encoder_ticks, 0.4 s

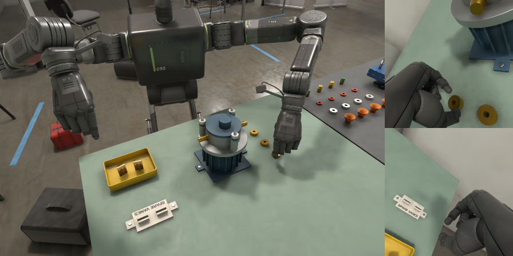R joints 118 50 -79 95 -95 82 -148, 565 -219 1049, 0 1 -100, 97 26 0, 7, tips 15 31 124, 15 63 125, 6 44 74, -10 40 66, -22 39 60. L joints 121 68 -121 109 86 -40 12, 522 289 825, 0 0 -100, -86 50 0, 17, tips 16 -25 124, 16 -70 125, 6 -43 73, -10 -40 65, -21 -39 59. Torso joints 176. Base. Camera 1037 -51 1417, -76 10 -65, 17 98 -5
3395,2616,1146,3134,969,2977,365,7,15,31,124,15,63,125,6,44,74,-10,40,66,-22,39,60,3428,2822,672,3286,3030,1588,2185,17,16,-25,124,16,-70,125,6,-43,73,-10,-40,65,-21,-39,59,176,0,0,2048

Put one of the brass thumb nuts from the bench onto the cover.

3395,2616,1146,3134,969,2977,365,7,14,31,125,15,63,125,6,43,73,-10,40,66,-21,39,60,3416,2821,669,3286,3017,1600,2192,23,15,-20,124,15,-74,125,6,-43,75,-9,-40,66,-21,-39,60,176,0,0,2048
